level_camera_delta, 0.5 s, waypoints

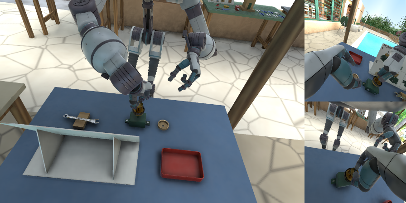R 2 580 575, 0 100 0, 56 0 83, 1, tips 24 43 133, 27 74 136, 9 56 79. L 168 513 666, -65 64 -40, -52 1 86, 36, tips 21 -19 153, 21 -97 154, 8 -54 93. Camera 716, 7 69 72, 99 -10 0

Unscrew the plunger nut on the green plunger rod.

R501499499500500501507t500495500i499505500m500499510 L500499499500499500499t500500500i500500500m500499500
